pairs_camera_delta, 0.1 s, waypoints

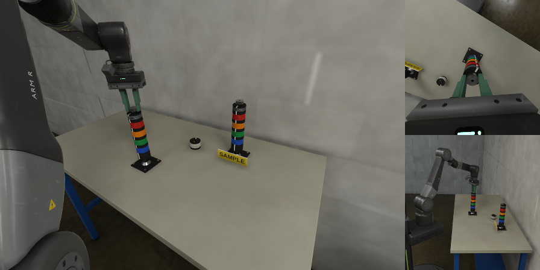R -246 -97 665, 4 87 49, -100 3 4, 27. Camera 481, -4 -87 -49

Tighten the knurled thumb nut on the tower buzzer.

position x=+0 y=+0 z=-1 rotation rx=+0.2 ry=+0.6 rz=+0.4 grip=-26
